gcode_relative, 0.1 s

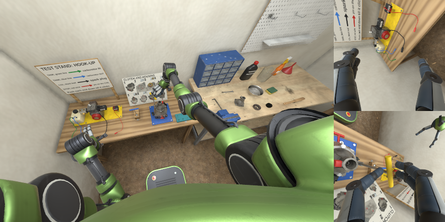R 676 -40 1149, -36 73 -58, -27 52 81, 25, tips 0 -22 145, 12 21 147, -12 21 146. L 426 385 1147, 69 33 -65, -58 -28 -76, 126, tips 0 75 145, 12 -74 147, -12 -74 147. Base. Head -12 58. Camera 102 -14 1833, 52 -11 -85, -21 -98 0

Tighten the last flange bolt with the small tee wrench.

T1 G91 G1 X-0.4 Y0.6 Z-0.2 A0.0 B0.0 C0.0 S25.5
